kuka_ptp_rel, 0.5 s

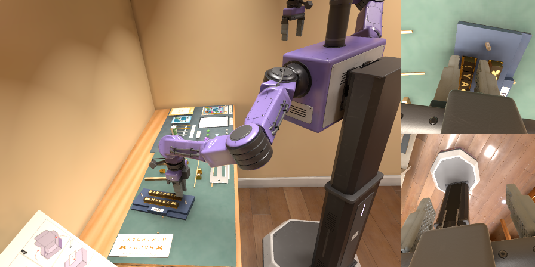R joints 152 50 65 110 -1 -127 101, 376 -195 498, 0 0 -100, 0 -100 0, 94. L joints 103 124 56 111 49 84 5, 243 572 70, 0 0 -100, -60 80 0, 24. Torso joints 828. Base. Camera -430 838 729, 75 -43 -50, -55 -83 -11

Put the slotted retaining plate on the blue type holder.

L: PTP_REL {A1 -4.77, A2 -7.40, A3 -2.22, A4 14.94, A5 -4.60, A6 -2.62, A7 -11.83}
L: GRIP(93.5)
